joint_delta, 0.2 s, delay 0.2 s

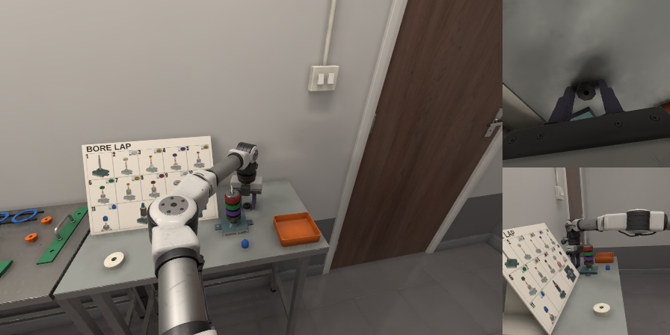R joints -15 96 98 56 80 87 -21, 891 -142 14, -1 1 -100, -32 -95 0, 42. Torso joints 536. Base. Camera 258 -20 553, 85 -19 -50, -22 -98 0

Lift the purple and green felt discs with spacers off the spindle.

R494513494510498501490500 B500500500
